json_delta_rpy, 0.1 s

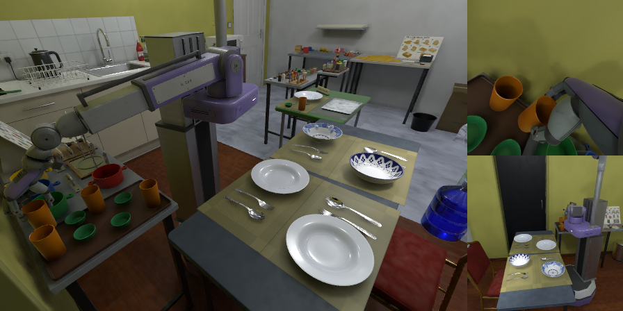R -204 -710 120, 0 0 -100, -23 -97 0, 50, tips 15 13 122, 24 77 123, 6 78 123, -8 29 70, -16 30 61. Base. Camera 564 -867 609, -41 74 -53, 89 46 -3

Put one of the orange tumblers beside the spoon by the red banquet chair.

{"arm": {"position": {"x": 0.2, "y": -0.1, "z": 2.0}, "grip": 0.37, "ring": {"ring_x": 0.1, "ring_y": -0.3, "ring_z": -1.1}}}
